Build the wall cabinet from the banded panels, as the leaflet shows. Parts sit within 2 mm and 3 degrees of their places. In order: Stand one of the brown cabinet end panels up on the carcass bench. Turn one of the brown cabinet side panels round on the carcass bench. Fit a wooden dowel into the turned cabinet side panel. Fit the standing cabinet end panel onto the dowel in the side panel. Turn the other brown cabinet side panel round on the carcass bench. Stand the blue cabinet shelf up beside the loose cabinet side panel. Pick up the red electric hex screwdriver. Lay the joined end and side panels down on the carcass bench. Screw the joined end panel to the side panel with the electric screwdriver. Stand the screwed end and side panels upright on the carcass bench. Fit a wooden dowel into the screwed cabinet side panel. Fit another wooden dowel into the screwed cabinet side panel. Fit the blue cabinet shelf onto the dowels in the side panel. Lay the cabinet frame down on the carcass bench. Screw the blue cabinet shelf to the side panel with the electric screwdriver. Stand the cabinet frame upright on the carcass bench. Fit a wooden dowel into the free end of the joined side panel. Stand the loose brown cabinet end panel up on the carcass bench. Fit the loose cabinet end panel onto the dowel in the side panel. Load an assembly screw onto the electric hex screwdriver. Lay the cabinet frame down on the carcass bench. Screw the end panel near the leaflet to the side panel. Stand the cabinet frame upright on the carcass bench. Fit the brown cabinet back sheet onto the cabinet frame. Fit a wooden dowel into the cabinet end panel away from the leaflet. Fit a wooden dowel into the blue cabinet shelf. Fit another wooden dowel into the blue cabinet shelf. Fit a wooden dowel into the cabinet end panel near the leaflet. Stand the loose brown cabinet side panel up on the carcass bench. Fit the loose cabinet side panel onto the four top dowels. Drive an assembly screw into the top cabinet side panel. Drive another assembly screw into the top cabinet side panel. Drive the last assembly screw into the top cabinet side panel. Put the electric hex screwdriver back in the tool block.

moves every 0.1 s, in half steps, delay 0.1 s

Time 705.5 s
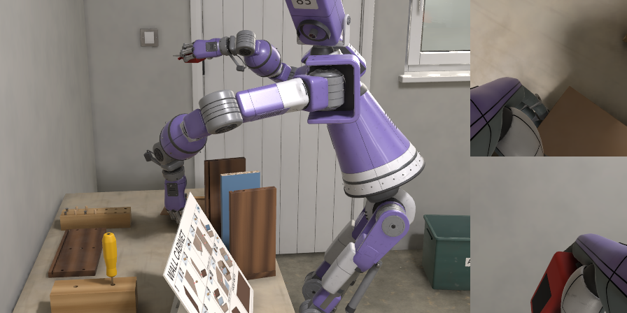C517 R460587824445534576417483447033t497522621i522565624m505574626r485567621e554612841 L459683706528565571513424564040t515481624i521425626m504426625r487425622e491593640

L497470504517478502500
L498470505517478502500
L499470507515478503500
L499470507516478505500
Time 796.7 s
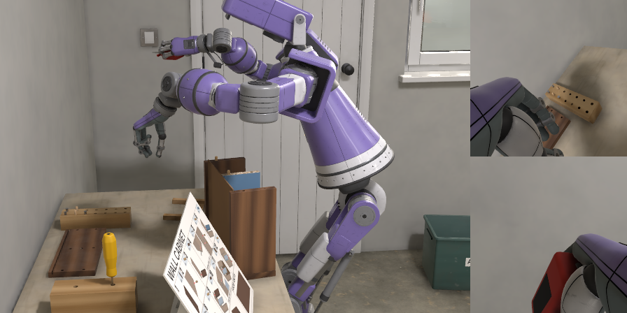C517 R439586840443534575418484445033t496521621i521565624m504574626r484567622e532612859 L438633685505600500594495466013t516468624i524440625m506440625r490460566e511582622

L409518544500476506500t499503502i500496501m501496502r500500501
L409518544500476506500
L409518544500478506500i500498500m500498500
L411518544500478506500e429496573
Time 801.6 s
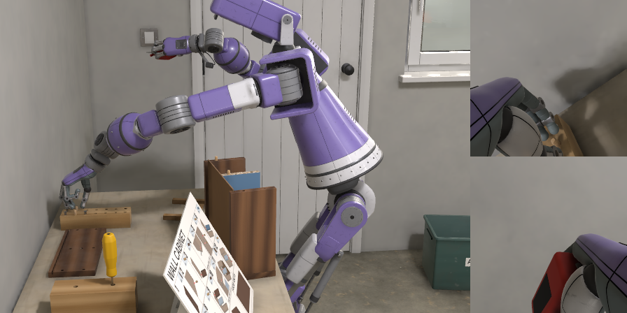C517 R433586842445534576417484447033t496521621i521565624m504574626r484567622e526612859 L376683714497600500599503510015t515469625i523438625m506438625r490460566e458603676

hold
L500500500
hold
Lt500495499i500502500m500502500
Lt500493499i500504500m500505500
Li500504500
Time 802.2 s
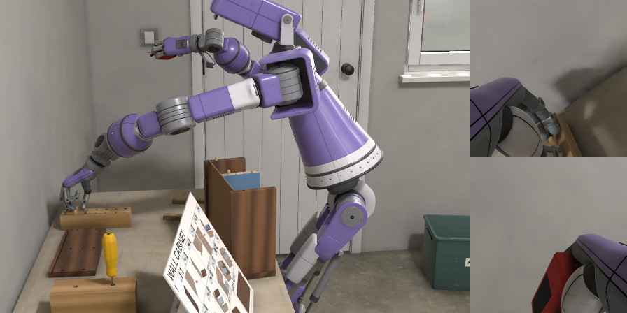C517 R433586842445534576417483447033t496521621i521565624m504574626r484567622e526612859 L376684714497600500599503510014t515468625i523439625m506439625r490460566e459604677

Lt500496500i500504500m500505500
Lt500497500i500504500m500505500
Lt500497500i500505500m500505500
Li500505500m500505500
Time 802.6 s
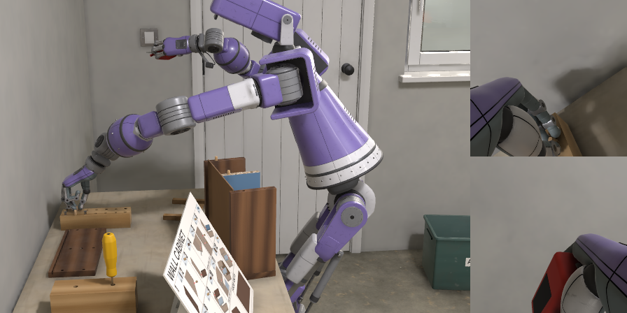C517 R433586842445534576417484447033t496521621i521565624m504574626r484567622e526612859 L376684714497600500599503510002t515461624i524444625m506445625r490460566e459604677

Li500501499m500501499
Lt500496498r500500498
Lt500494499i499502499m500502499r500500497
Lr500500497
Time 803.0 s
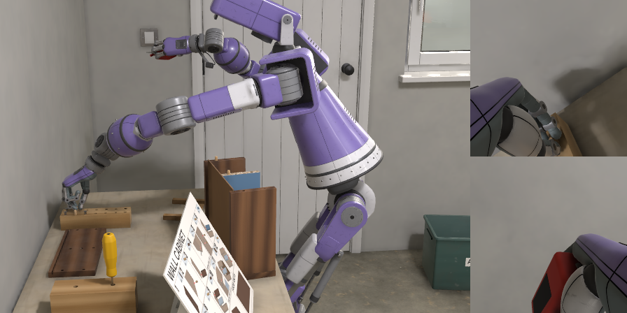C517 R433586842445534576417484447033t496521621i521565624m504574626r484567622e526612859 L376684714497600500599503510000t515461624i524445625m506447625r490460566e459604677

Lr500500497
hold
hold
L500494500
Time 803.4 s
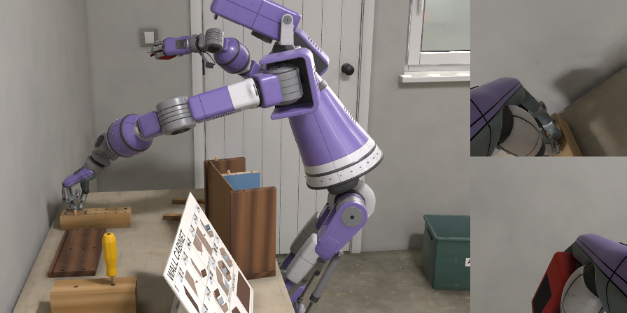C517 R433586842445534576417483447033t496521621i521565624m504574626r484567622e526612859 L376684714497600500599503510000t515460625i524445626m506448625r490460562e459604677

L500486500
L500482500
L500484500
L500484500
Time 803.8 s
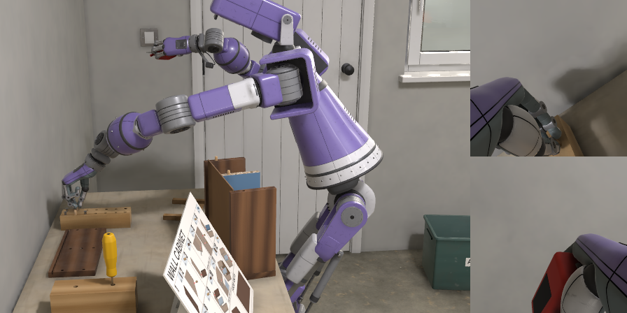C517 R433586842445534576417483447033t496521621i521565624m504574626r484567622e526612859 L376681714497600500599503510000t515460625i524445626m506448625r490460561e458603676

L500486500r500499499e498484496
L500492498
L500496500
hold
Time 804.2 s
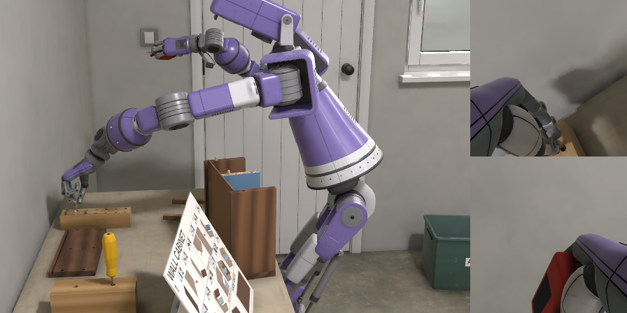C517 R433586842445534576417484447033t496521621i521565624m504574626r484567622e526612859 L376679714497600500599503510000t515460625i524445626m506448625r490459561e458600675

hold
L504478498
L510456494502502500500
L535444484506512498500
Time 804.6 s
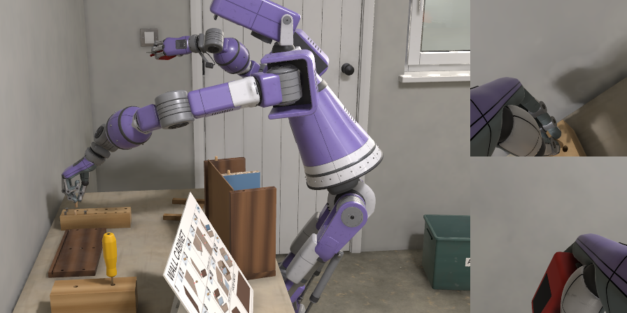C517 R433586842445534576417484447033t496521621i521565624m504574626r484567622e526612859 L377675713497600500599503510000t515460625i524445626m506448625r490459561e458599674

L563446471510522496500
L580448464512526497500e549458390
L588454462514528497500e559464395
L592458462514530497500e569474399
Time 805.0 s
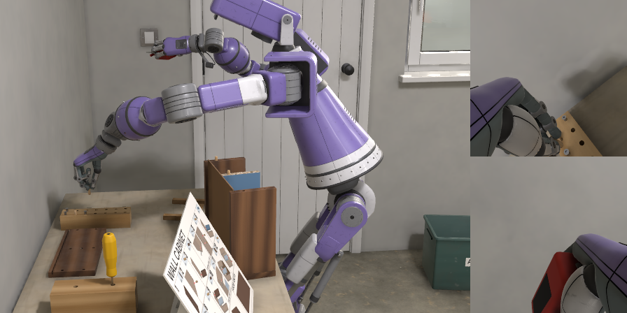C517 R433586842445534576417483447033t496521621i521565624m504574626r484567622e526612859 L391663708499600508600502494000t515460625i524445626m506448625r490459561e465591655

L592458460514530495500e574480409
L584458462514528495500e576484423
L578462468514526495500e573488435
L559474477510520496500e554492456
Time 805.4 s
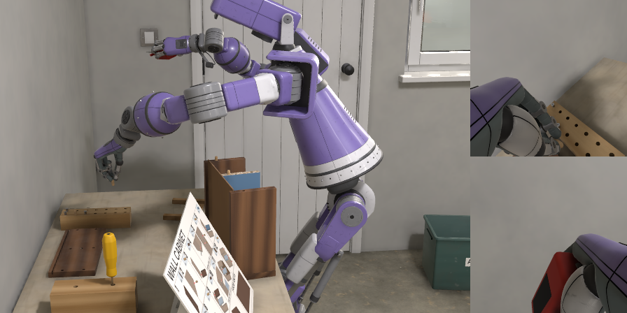C517 R433586842445534576417483447033t496521621i521565624m504574626r484567622e527611859 L410654699503598518596501473000t515460625i524445626m506448625r490459561e481586635

R500500500 L539482484506514496500
L518490491
hold
hold
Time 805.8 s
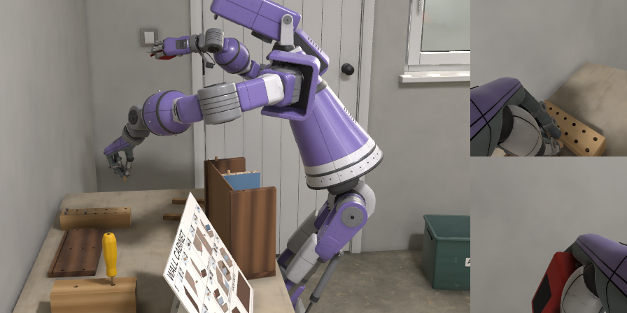C517 R433586842445534576417483447033t496521621i521565624m504574626r484567622e526612859 L417651697507598521594501465000t515460625i524445626m506448625r490459561e490585628

hold
B498498500
B494492500
B488484500
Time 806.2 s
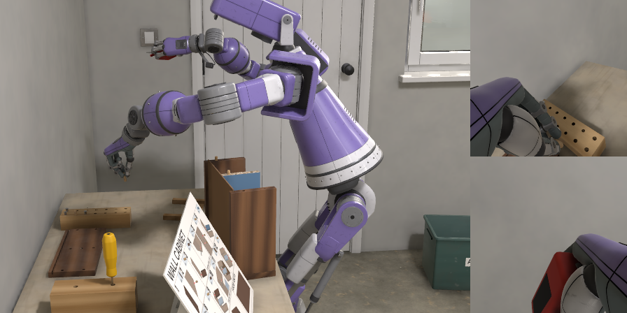C517 R433587842445534576417484447033t496521621i521565624m504574626r484567622e527612859 L418651697507597521594501465000t515460625i524445626m506448625r490459561e490585628

B483476500
L506496504500500502500 B480472501
B479470501
B480472500
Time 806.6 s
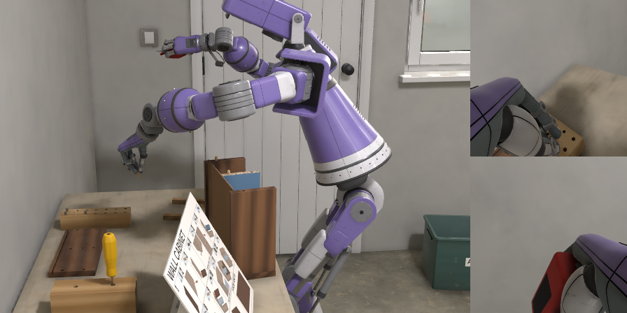C517 R442586851445534576417483447033t496521621i521565624m504574626r484567622e535612867 L428651706507597521594501465000t515460625i524445626m506448625r490459561e499585636

B483477500
B488484500
hold
hold
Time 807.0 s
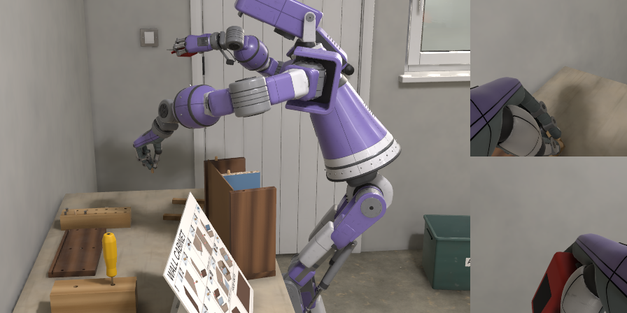C517 R451586860445534576417483447033t496521621i521565624m504574626r484567622e544612876 L436650714506598521594502465000t515460625i524445626m506448625r490459561e508585645

hold
hold
hold
L502498502
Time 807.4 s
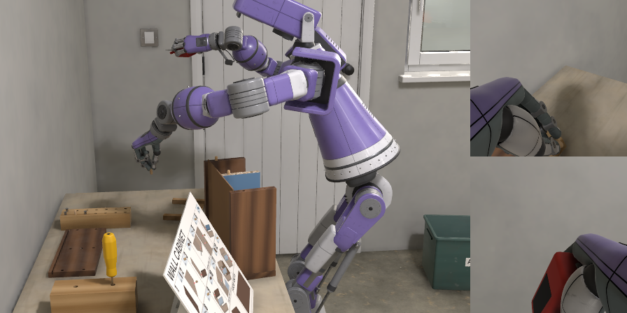C517 R450586859445534576417484447033t496521621i521565624m504574626r484567622e544612876 L435651713507597521594501465000t515460625i524445626m506448625r490459561e508585645

hold
hold
hold
hold
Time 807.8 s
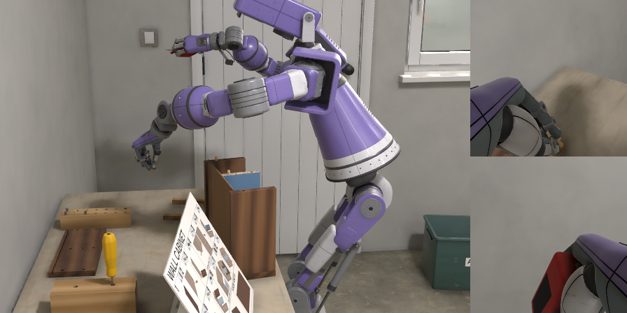C517 R450586859445534576417484447033t496521621i521565624m504574626r484567622e544612876 L435651714507597521594501465000t515460625i524445626m506448625r490459561e508585645

E504498
E523491
E552478
E586463
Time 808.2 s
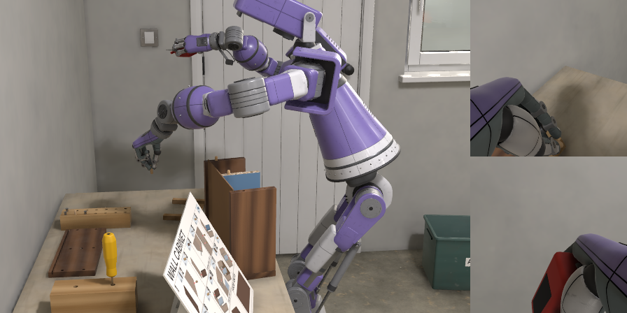C517 R450586859445534576417484447033t496521621i521565624m504574626r484567622e544612876 L435651714507597521594501465000t515460625i524445626m506448625r490459561e508585645

E616450
E636442
E644438
E641439
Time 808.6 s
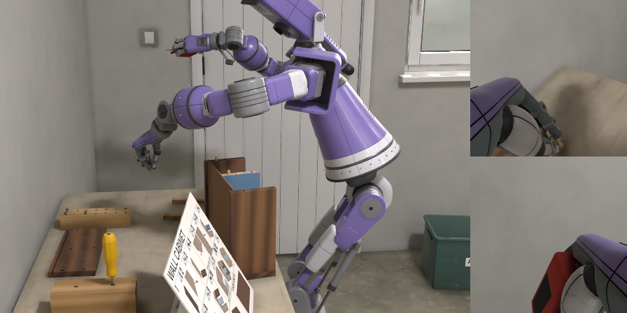C517 R450586859445534576417484447033t496521621i521565624m504574626r484567622e544612876 L435651714507597521594501465000t515460625i524445626m506448625r490459561e508585645

E626446
E601457
E567472
hold
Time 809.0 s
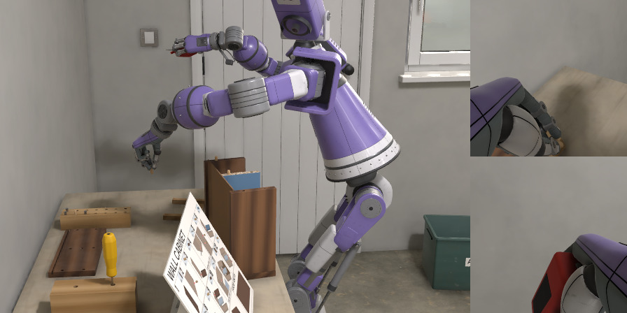C517 R450586859445534576417484447033t496521621i521565624m504574626r484567622e544612876 L435651714507597521594501465000t515460625i524445626m506448625r490459561e508585645

hold
hold
hold
hold
hold
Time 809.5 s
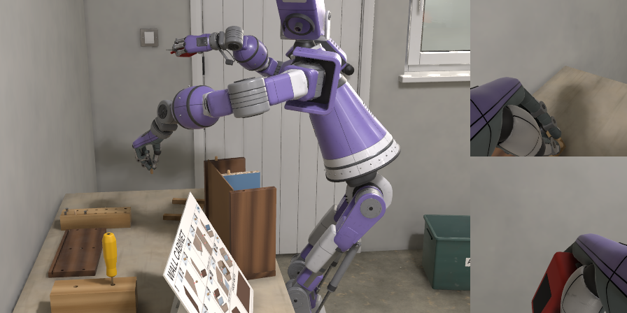C517 R450586859445534576417484447033t496521621i521565624m504574626r484567622e544612876 L435651714507597521594501465000t515460625i524445626m506448625r490459561e508585645

L503498497
L515490488500500504500
L529478474497500508500
L544466458494502513500
L559458446493502515500
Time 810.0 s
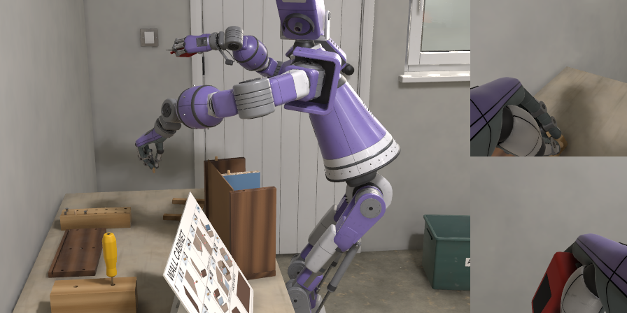C517 R450587859445534576417484447033t496521621i521565624m504574626r484567622e544612876 L438648711504598520594504465000t515460625i524445626m506448625r490459561e513585642

L567452440492502518500
L568450438492502518500
L567452438492502518500
L568452438492502518500e625534491
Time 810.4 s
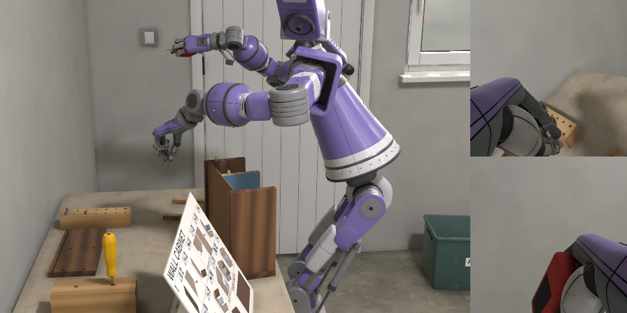C517 R450586859445534576417483447033t496521621i521565624m504574626r484567622e544612876 L451638698490598515592515463000t515460625i524445626m506448625r490459561e536588634

L568452438492502518500e624534500
L569452440492504518500e623534513
L571454439491504516500
L571458439493502511500
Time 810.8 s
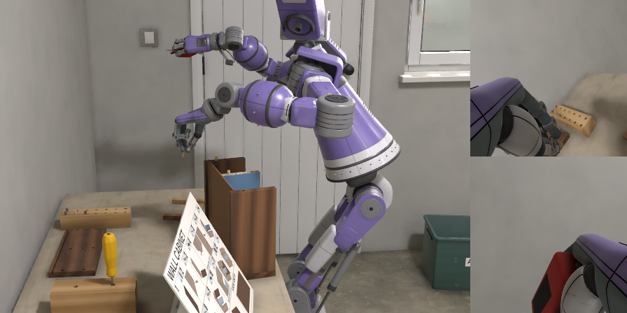C517 R450587859445534576417484447033t496521621i521565624m504574626r484567622e544612876 L466627684476597509588526461000t515460625i524445626m506448625r490459561e564596634

L576466441494504502500e593524536
Re498504501 L579472444494506496500e579522539
L585480449496506489500e565512535
L589488452497506480500e556504530
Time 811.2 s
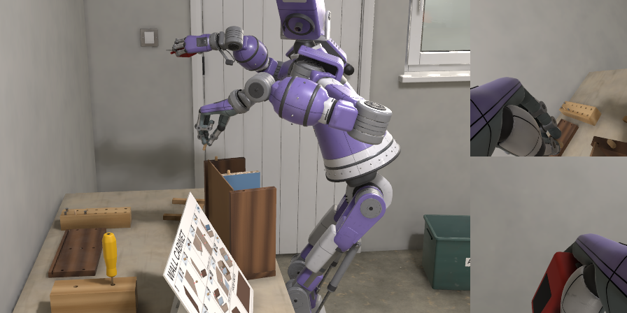C517 R450587859445534576417484447033t496521621i521565624m504574626r484567622e544612876 L482619671471596504586528457000t515460625i524445626m506448625r490459561e585601642

L588496456496506474500e542494527
L585502459498506471500e538488522
L575522465499506475500
L555538475499506481500
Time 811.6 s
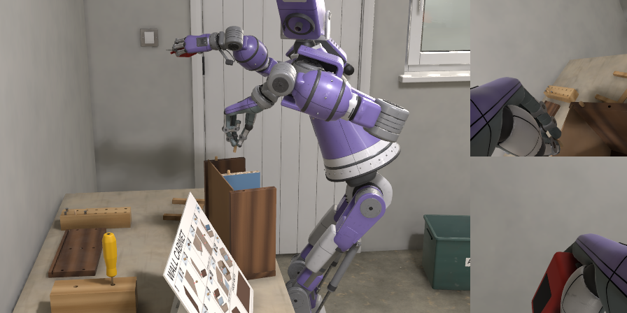C517 R450587859445534576417484447033t496521621i521565624m504574626r484567622e544612876 L503618661488599502587512453000t515460625i524445626m506448625r490459561e596601649

L529542485498502488500
L509538495
L502522499
L500506500
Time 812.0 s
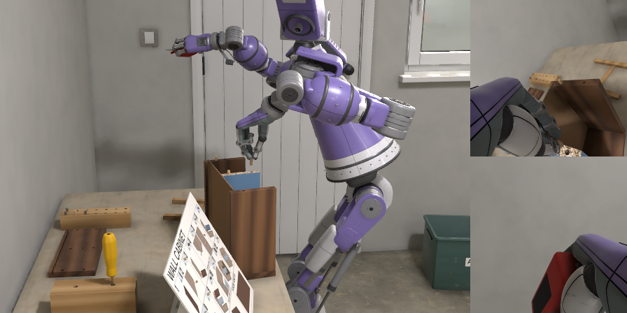C517 R450586859445534576417483447033t496521621i521565624m504574626r484567622e543612876 L510627658497600501587504451000t515460625i524445626m506448625r490459561e601601652

hold
hold
L499504498496502495500
L497510499490502491500
L496512500490500491500
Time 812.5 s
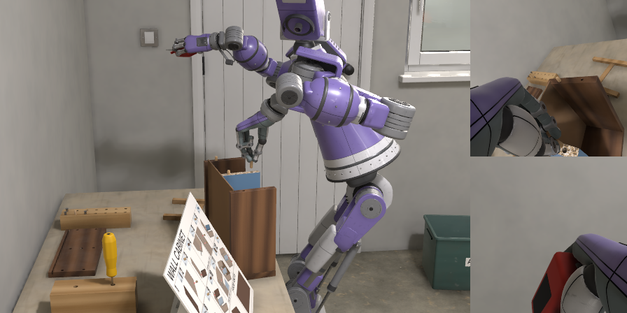C517 R450586859445534576417484447033t496521621i521565624m504574626r484567622e543612876 L511628658498600500587502450000t515460625i524445626m506448625r490459561e601600652

L498510501493500492500
L500510500
L500510500
hold
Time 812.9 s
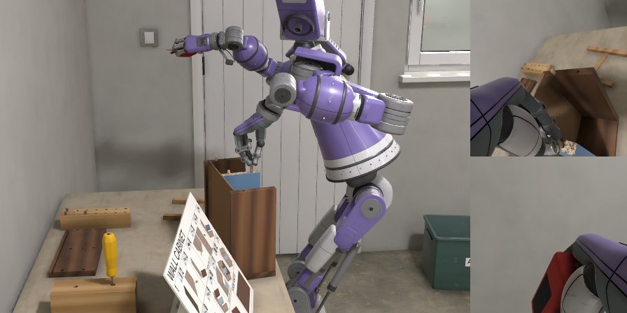C517 R450586859445534576417484447033t496521621i521565624m504574626r484567622e543612876 L510631658504600495587494450000t515460625i524445626m506448625r490459561e599597650

hold
hold
hold
hold
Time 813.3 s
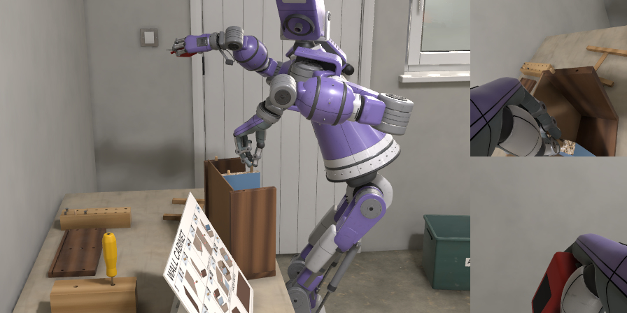C517 R450586859445534576417483447033t496521621i521565624m504574626r484567622e543612876 L510631658504600495587494450000t515460625i524445626m506448625r490459561e599598650

L500504500
L500506500
L502508499
L502508499498500501500e501512504
Le503508503
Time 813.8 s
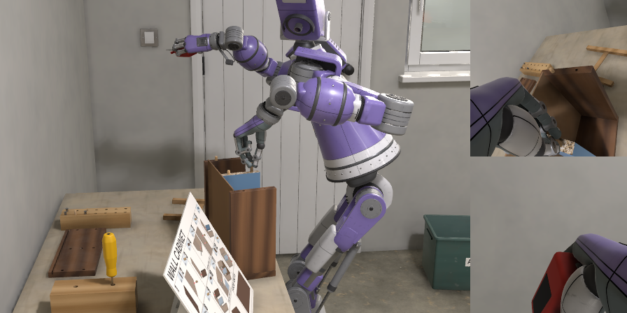C517 R450586859445534576417483447033t496521621i521565624m504574626r484567622e543612876 L510632658504600495587494450000t515460625i524446626m506449625r490459561e599598650

hold
hold
Lt501499499i500499500m500497501r500500501
Lt500514501i501486502m501482503r500500503
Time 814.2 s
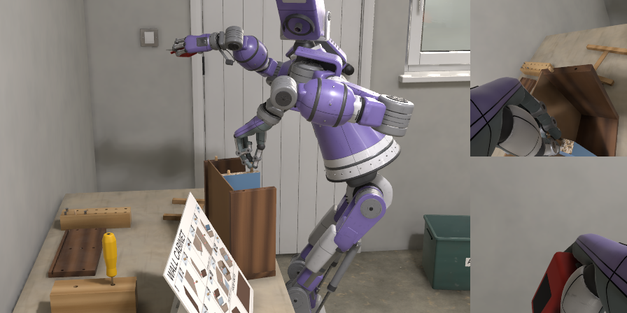C517 R450586859445534576417484447033t496521621i521565624m504574626r484567622e543612876 L510632658503600494587494450000t514460625i524446626m506449625r490459561e600599651

Lt500530501i501472501m501472502r500501505
Lt500533500i500473500m500472500
Li499479498m499478498
Lr500500501
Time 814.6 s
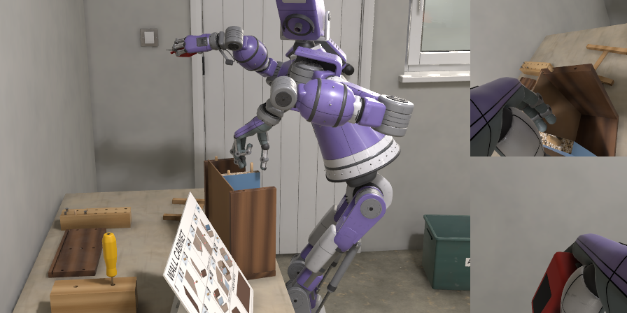C517 R450586859445534576417484447033t496521621i521565624m504574626r484567622e543612876 L510632658503600494587494450055t515489626i524418627m507420626r490460565e600599651

hold
Lm500498500
hold
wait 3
L500492500
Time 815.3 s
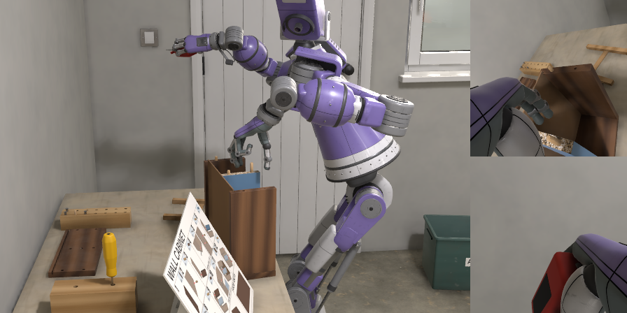C517 R450586859445534576417484447033t496521621i521565624m504574626r484567622e543612876 L510632658503600494587494450070t515496625i524411625m506411625r490460566e600599651

L498476501
L493472505
L486484509
L479496512
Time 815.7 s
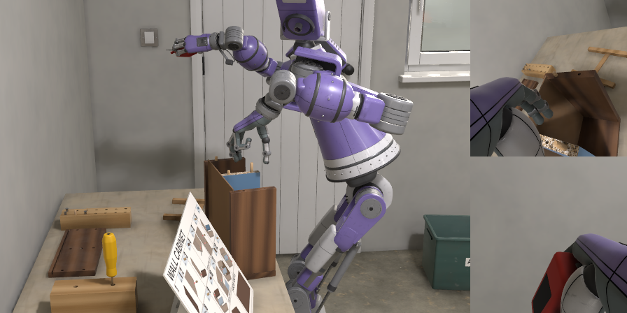C517 R450586859445534576417483447033t496521621i521565624m504574626r484567622e543612876 L509628658504600494587494450070t515496625i524411625m506411625r490460566e599597649

L477500513
L477502513e479500484
L479502512e477502485
L479502512
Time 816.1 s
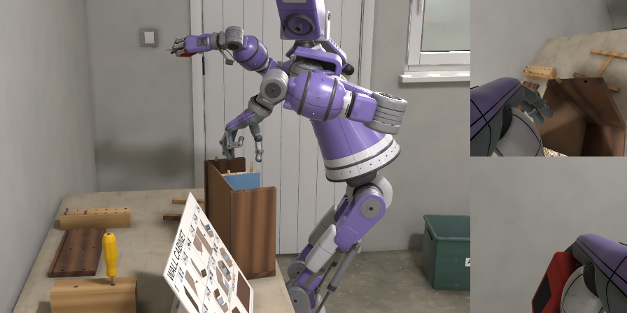C517 R450586859445534576417483447033t496521621i521565624m504574626r484567622e543612876 L504628661504600494587494450070t515496625i524411625m506411625r490460566e594596646

L479500512
L485500510
L493500505
hold
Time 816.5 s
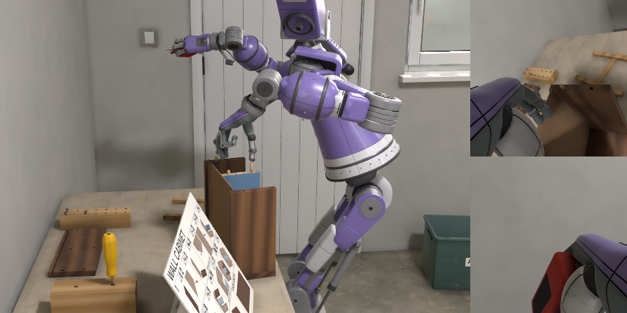C517 R450587859445534576417484447033t496521621i521565624m504574626r484567622e544612876 L501628664504600494587494450070t515496625i524411625m506411625r490460566e590595643

hold
hold
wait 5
L499508498
L499518498
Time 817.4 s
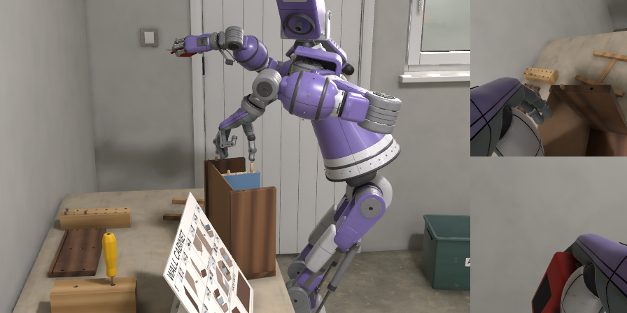C517 R450586859445534576417483447033t496521621i521565624m504574626r484567622e544612876 L500628664503600494587494450070t515496625i524411625m506411625r490460566e590595643

L500520500
L500520500
L500524500
L501526497
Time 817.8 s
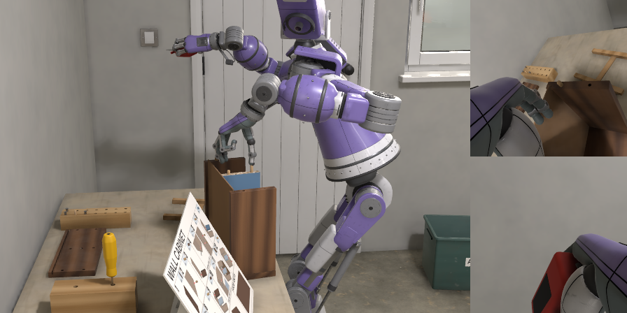C517 R450586859445534576417483447033t496521621i521565624m504574626r484567622e544612876 L500632664504600493587493450071t514497624i524411625m506411625r490460566e590595643

L501528497t502498500e511512507
L501532497t503497500e509514507
L503536497503500503500t503496501e512516510
L503538497t504496501
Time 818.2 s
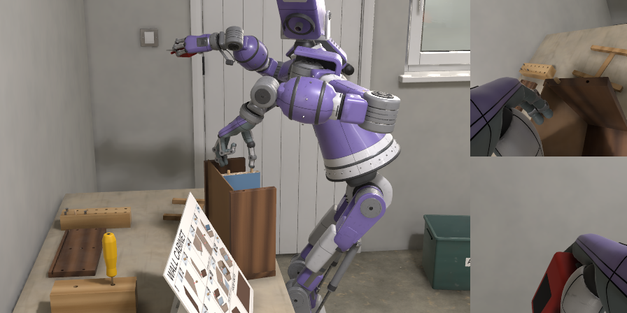C517 R450587859445534576417483447033t496521621i521565624m504574626r484567622e544612876 L500634664505600492587491451072t513498624i524411625m506411625r490460566e589595643

L501534497t504495501
hold
L502530495t505494501
Lt506493502
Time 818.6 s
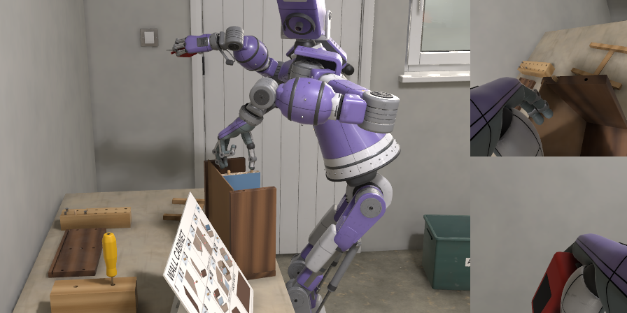C517 R450587859445534576417483447033t496521621i521565624m504574626r484567622e544612876 L500635664506599491587490451073t513498623i524411625m506411625r490460566e589595642

L502526495t504492501i500503500m500503500
L502510495507500506500t503488501i500509500m500508500
L502492495506500504500t503485501i500512500m500512500
L499468498504500505500t502486501i500512500m500512500
L499450503501498504500t501500500i500512500m500512500e495500498
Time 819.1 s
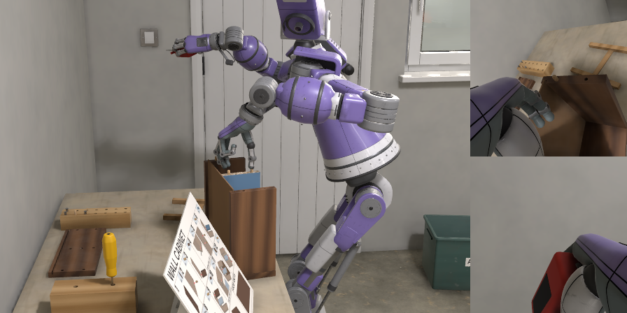C517 R450587859445534576417484447033t496521621i521565624m504574626r484567622e544612876 L501634663507599491586489451059t514493624i524419625m506418625r490460566e589594642

L500452504t500506500i500512500m500512500e490500495
L499464503500500500500i500512500m500512500
L500480500t500483498i499504499m500504498r500500499
Lt500497500i500502500m500502500r500500501
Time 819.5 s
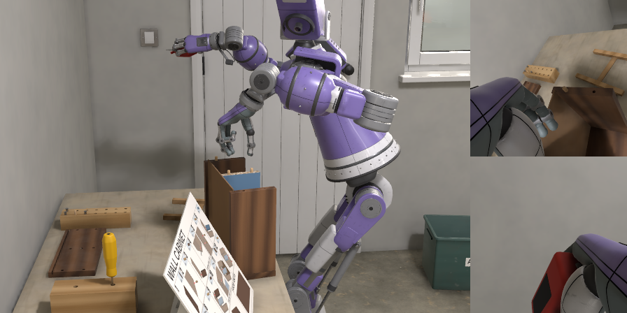C517 R450586859445534576417483447033t496521621i521565624m504574626r484567622e544612876 L500624664506599491587490451043t515492625i524434626m506434626r490460566e587593641

Lt500495500i500502500m500502500r500500501
Lt500496501
Lt500488500
Lt500485500r500500499
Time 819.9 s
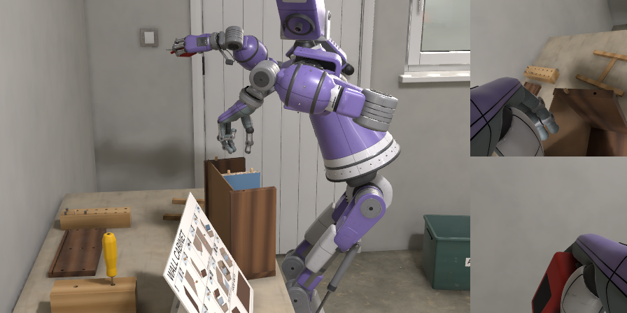C517 R450586859445534576417483447033t496521621i521565624m504574626r484567622e544612876 L500624664506599491587490451030t515483625i524438625m506437625r490460567e587593641

Lt501482496i499508498m500508497r500500498
Lt503467486i497517493m499516492r500500497
Lt500500501i500498501m500498501r500500501 B501501499
Lt500498500i500498500m500498501r500499500 B503505491
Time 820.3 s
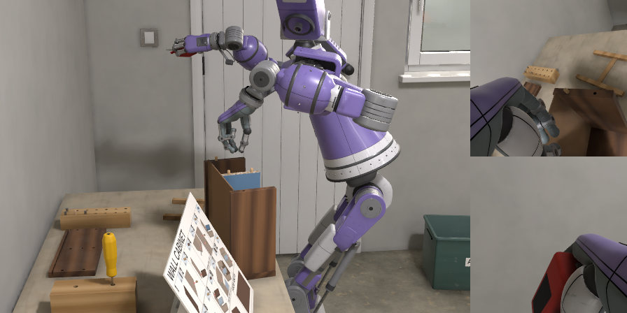C517 R450586859445534576417483447033t496521621i521565624m504574626r484567622e544612876 L500624664506599491587490451000t516458620i522447623m506446622r490460565e587593641

Lt499512504i502492502m501491504r500500501 B507513479
Lt499508502 B512520466
B515526457
Lt500503501i500499501 B517529451
